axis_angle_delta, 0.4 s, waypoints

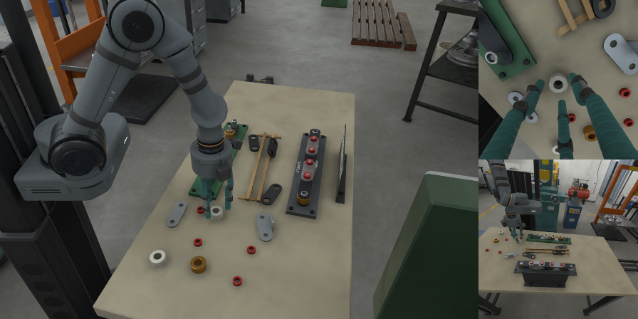R 415 -40 893, 0 0 -100, 100 1 0, 53. Base. Camera 488 -710 1581, -1 78 -62, 100 0 -1

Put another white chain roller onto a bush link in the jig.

position: 0.1 0.2 -2.3; rotation: -0.38 0.18 0.91 0.2
